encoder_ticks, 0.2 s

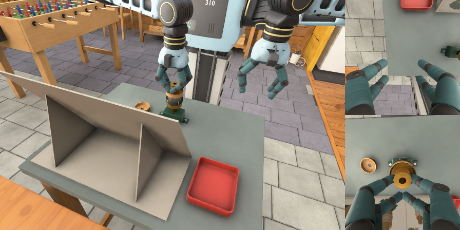R joints 104 9 -98 90 -76 85 165, 423 43 140, -1 -1 -100, -8 100 -1, 23, tips 18 -19 131, 19 20 131, -19 6 126, -19 -6 126. L joints 124 74 -110 124 -75 96 -35, 380 283 189, 0 0 -100, 11 -99 0, 57, tips 19 37 131, 19 -37 131, -19 -37 131, -19 36 131. Torso joints 654. Base. Camera 900 278 458, -70 -34 -63, -46 89 3
3227,2146,936,3068,1181,3014,3926,23,18,-19,131,19,20,131,-19,6,126,-19,-6,126,3459,2891,802,3458,1195,3140,1651,57,19,37,131,19,-37,131,-19,-37,131,-19,36,131,654,0,0,2048

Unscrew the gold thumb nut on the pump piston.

3211,2128,956,3052,1168,3030,3638,9,18,-7,127,19,4,125,-19,4,126,-19,-4,126,3459,2893,802,3459,1194,3140,1651,57,19,36,131,19,-37,131,-19,-37,131,-19,37,131,655,0,0,2048
